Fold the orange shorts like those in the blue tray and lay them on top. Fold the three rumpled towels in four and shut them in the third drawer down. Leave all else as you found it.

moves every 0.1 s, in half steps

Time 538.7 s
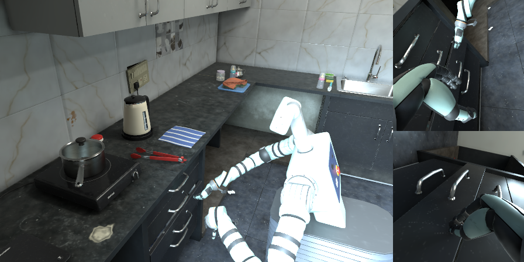C527 R505773575426558535457500410000t511534604i518540605m504540604e609719608 L521741479500600500527500404052t513493604i518428606m503429606e563709395

R488496508i501501500
R490496507
R492496506
R491498504i500501500
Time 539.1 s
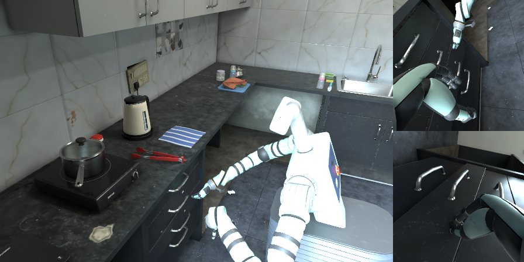C527 R503773577426558535457500410000t511534604i519540605m504540604e607718608 L521741479500600500527500404052t513493604i518428606m503429606e563709395

R491498504
R492498506
R491496504
R493496503
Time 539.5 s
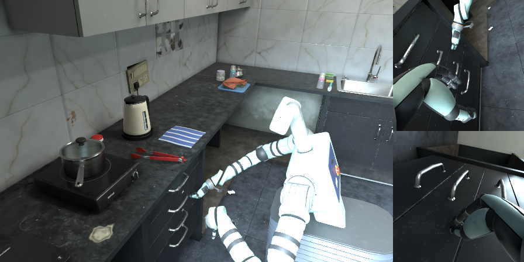C527 R500773578426558535457500410000t511534604i518540605m504540605e605717607 L521741479500600500527500404052t513493604i518428606m503429606e563709395

R495496504
R494496505
R490496507
R486496508
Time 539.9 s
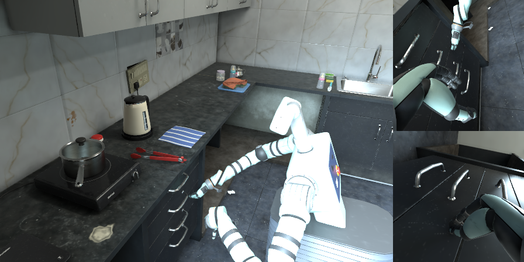C527 R499774577426558535457500410000t512533604i518540605m504539603e603716607 L521741479500600500527500404052t513493604i518428606m503429606e563709395

R503496501
hold
hold
hold
hold
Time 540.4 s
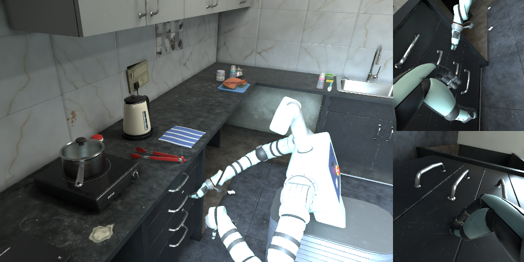C527 R500773578426558535457500410000t512533604i518540605m504539604e604717607 L521741479500600500527500404052t513493604i518428606m503429606e563709395

hold
R513496499
R525496493
R533496485
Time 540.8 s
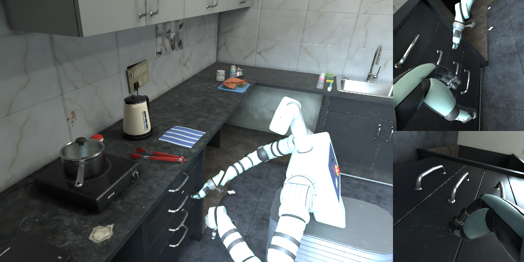C527 R503773576426558535457500410000t511533604i518540605m504540605e606718608 L521741479500600500527500404052t513493604i518428606m503429606e563709395

R536496483
R539498484
R541496484
R544494485493506494500t500501499i501504501m500502500
